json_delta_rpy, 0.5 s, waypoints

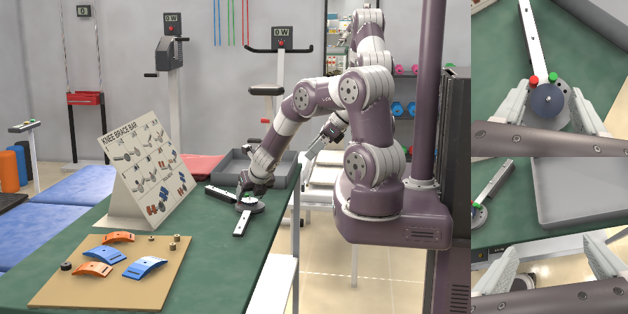R 251 -443 134, 64 -1 -77, 0 -100 0, 94. L 417 -216 48, 35 -60 -72, -86 -51 1, 59. Base. Camera 89 1379 614, 22 -94 -26, -98 -22 -2

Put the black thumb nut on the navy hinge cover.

{"right": {"position": {"x": 0.0, "y": -0.1, "z": 0.0}}, "left": {"position": {"x": 34.6, "y": 48.7, "z": 36.0}, "rotation": {"roll": 0.0, "pitch": -0.1, "yaw": 5.1}}, "base": {"forward": -0.1, "left": 0.0, "turn_left": 0.0}}
